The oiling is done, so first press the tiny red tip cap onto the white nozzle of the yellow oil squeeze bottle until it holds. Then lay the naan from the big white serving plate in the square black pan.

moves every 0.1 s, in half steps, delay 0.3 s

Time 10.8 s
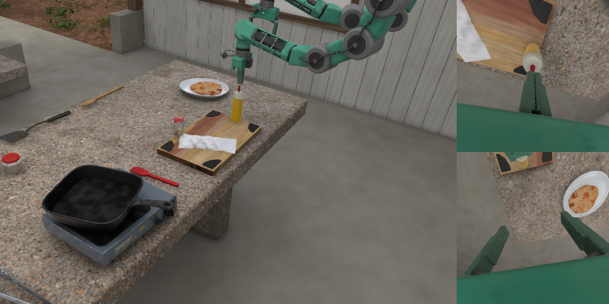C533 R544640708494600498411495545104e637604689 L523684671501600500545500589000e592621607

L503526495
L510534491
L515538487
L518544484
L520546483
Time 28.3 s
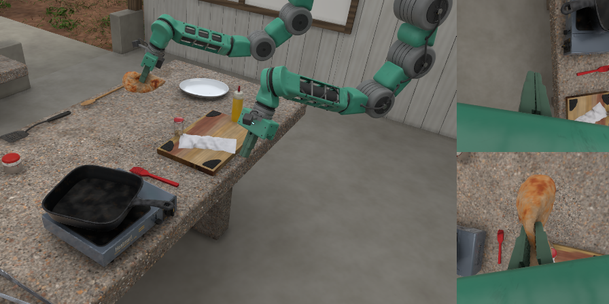C533 R420667623460592504509500600011e536625640 L517666497470592474435500576000e622631545

B558515573
B559514574
B557513572
B552511566
B545510556
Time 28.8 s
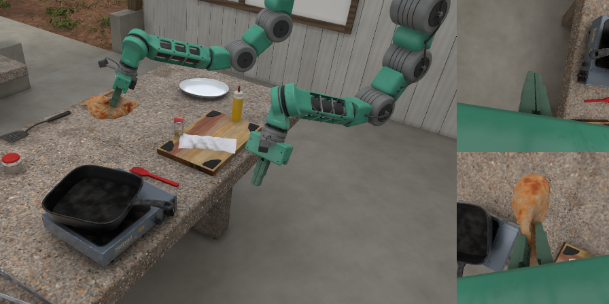C533 R403667562460592495487500599011e513625604 L525666459476591468420500560000e618631530

B535507544
B522504528
B510502513
hold
hold
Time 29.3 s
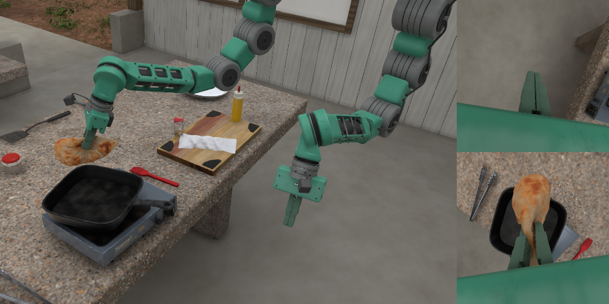C533 R401666497462592486466500594011e498625563 L542665423483591463409500541000e616631514

hold
hold
hold
hold
R504524499
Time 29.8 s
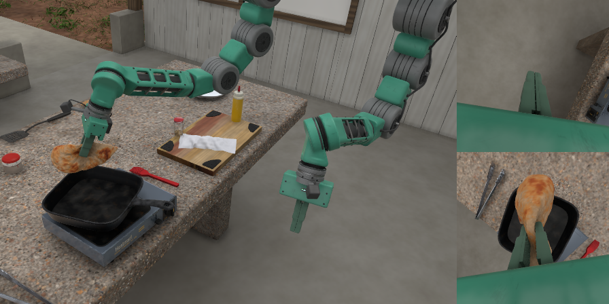C533 R401667491463592485464500593011e498625559 L545666421484591463408500539000e617631513

R510552497
R516584497500498500500
R516598497
R514610498
R511608496
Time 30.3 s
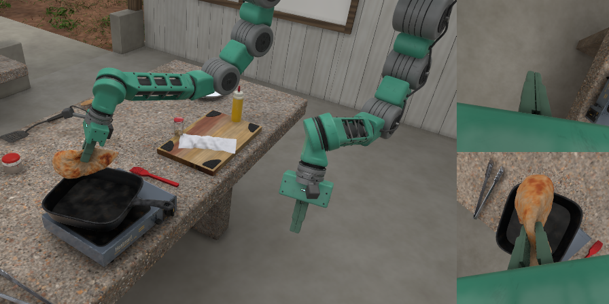C533 R402673491463592485464500593011e498626559 L545666421484591463408500539000e617631512

R508600498499498503500
R503586497
R502566499
R500546500
R500534500
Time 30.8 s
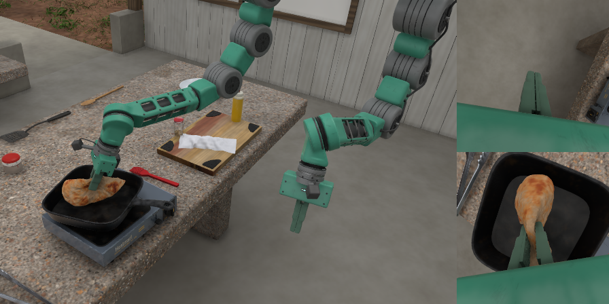C533 R405696490463592485462500593011e501629560 L545666421484591463408500539000e617631512

R503532503
R501520502500498500500
hold
hold
hold
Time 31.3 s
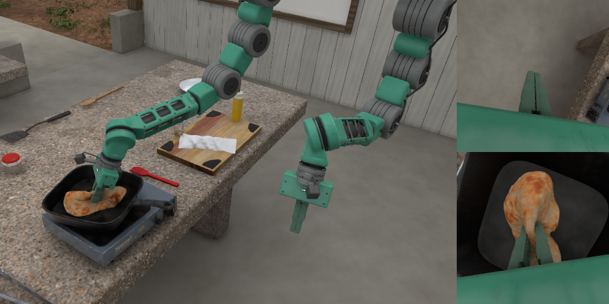C533 R405708490462591484462500592011e500630559 L545666421484591463408500539000e617631512

hold
R503506501500500500540
R503508503500500500540
R503508503500500500540
R503506503500500500540
R505504503502500499540
R505502503501500497540
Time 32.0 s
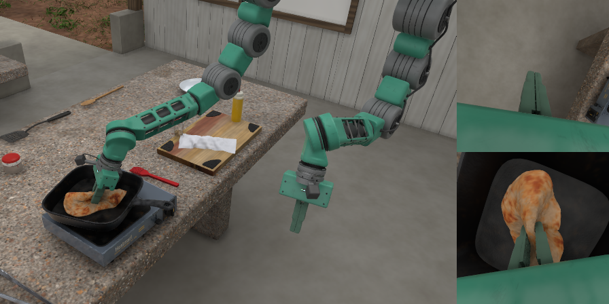C533 R405709490462591484461500592011e500630560 L545666421484591463408500539000e617631512

R505502503501500497540
R506502505499500498540
R506502505500500500540
R508504504500500500540
R508504504502500499536
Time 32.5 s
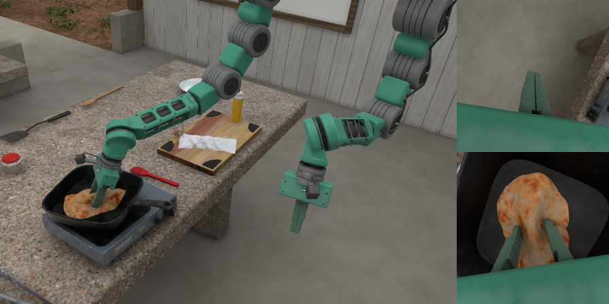C533 R405708490462591484461500592042e500630560 L544666421484591463408500539000e617631512

R508504504
R506504505
R506502505
R508500506
R508494504
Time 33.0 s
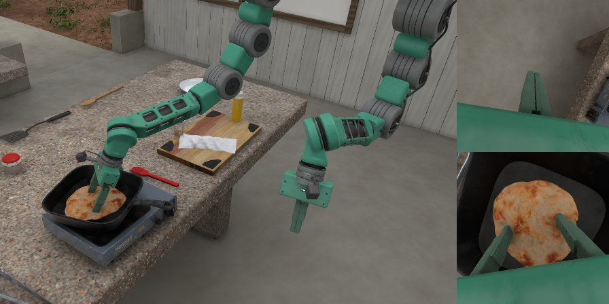C533 R406706490462591484461500592089e501630560 L544666421484591463408500539000e617631512

R505472503
R503444501
R504412501
R514398506
R529392512
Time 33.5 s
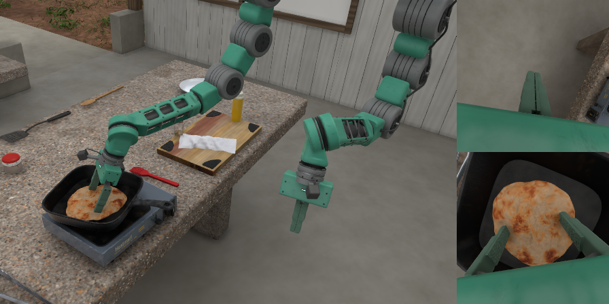C533 R407704491462591484461500592100e502631561 L545666421484591463408500539000e617631512

R541402518
R544418520
R541440516
R524468509
hold
